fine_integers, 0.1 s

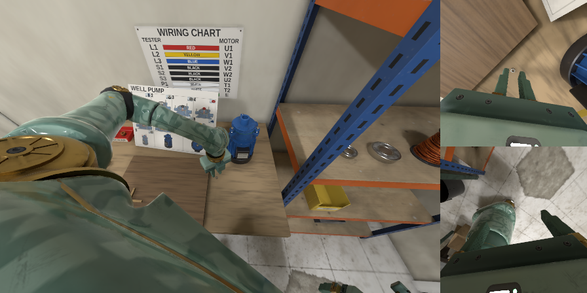R 258 -288 -13, 0 -1 -100, -12 -99 1, 110. L 367 247 40, 0 0 -100, 92 -40 0, 21. Base. Head 36 50. Camera 119 45 595, 52 38 -77, 59 -81 0
25779,-28798,-1283,31280,-1860,-26,11000,36716,24687,4008,-26267,-17182,58,2116,0,0,0,6298,8729

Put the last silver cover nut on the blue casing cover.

25783,-28795,-1285,31281,-1861,-26,11000,36683,24768,3171,-26340,-17066,62,2116,6,4,0,6302,8728
